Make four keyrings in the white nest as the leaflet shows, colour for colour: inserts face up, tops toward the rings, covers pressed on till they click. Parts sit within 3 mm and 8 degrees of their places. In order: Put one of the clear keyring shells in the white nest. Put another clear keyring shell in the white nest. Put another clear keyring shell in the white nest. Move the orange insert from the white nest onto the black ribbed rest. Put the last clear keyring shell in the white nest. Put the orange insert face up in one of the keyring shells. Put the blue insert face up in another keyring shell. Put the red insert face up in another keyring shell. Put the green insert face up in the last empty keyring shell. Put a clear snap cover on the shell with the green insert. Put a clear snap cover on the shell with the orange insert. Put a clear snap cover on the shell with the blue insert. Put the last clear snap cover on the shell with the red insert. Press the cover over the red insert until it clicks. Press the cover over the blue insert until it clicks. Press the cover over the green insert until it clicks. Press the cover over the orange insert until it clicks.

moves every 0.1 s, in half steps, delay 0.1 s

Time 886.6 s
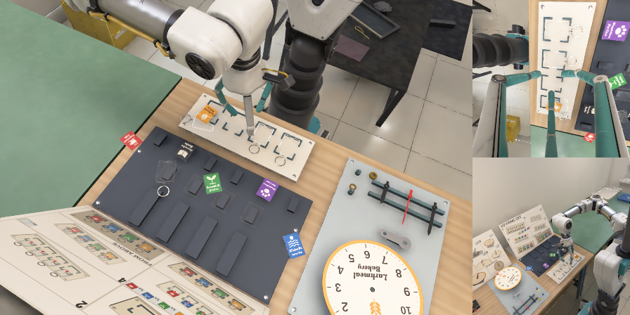C560 R511650364511599513414516452050t500469700i528516699m473516700e425579401

R428498510507586511500
R433502508507580509500e466494577
R442508507508570507500e474494565
R451510506506558506500
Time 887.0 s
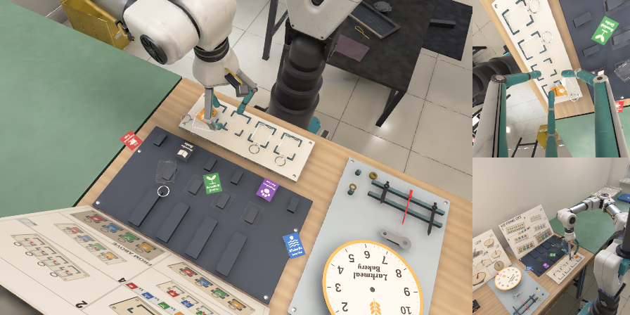C560 R498650366512599511401512498050t500469700i528516699m473516700e419578413

R464512504505544504500
R475512504503532503500
R487510502
R496508501501510503500
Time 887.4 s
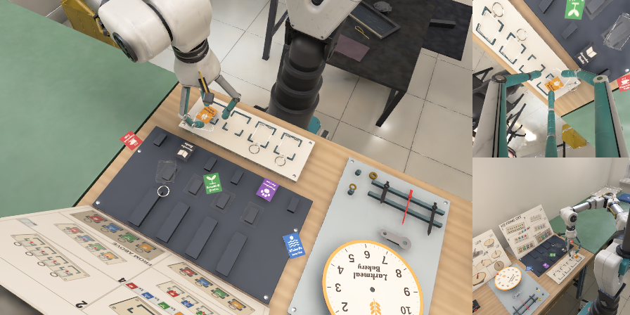C560 R492653366513599510403510524050t500469700i528516699m473516700e417578418

hold
hold
R502498501500500500500
hold
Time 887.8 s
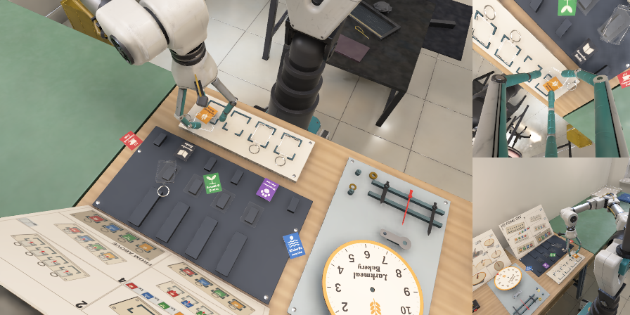C560 R491654366512599510404509527050t500469700i528516699m473516700e417578418

hold
hold
R504506501t500503499i497498499m503498499
R503516503t500507498i491495498m509495498
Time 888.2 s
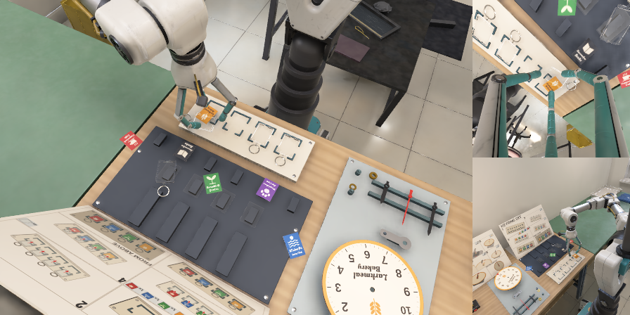C560 R491654366512599510404509526049t500469699i527515699m473516699e417579418

R503524503t500501500i499500500m500499500
R503528503t500498501
R504524501t500496501
R504520501
